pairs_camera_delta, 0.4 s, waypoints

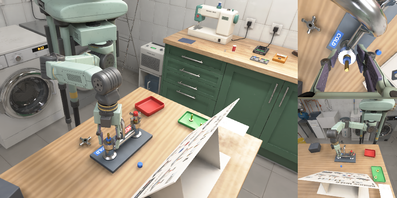R -142 148 819, -7 83 56, 100 8 0, 46. Base. Camera 681, 6 -82 -56

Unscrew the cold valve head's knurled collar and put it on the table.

position x=+4 y=+2 z=-2 rotation rx=-3.8 ry=+44.1 rz=+29.4 | base forward=+0 left=+0 turn_left=+0.0
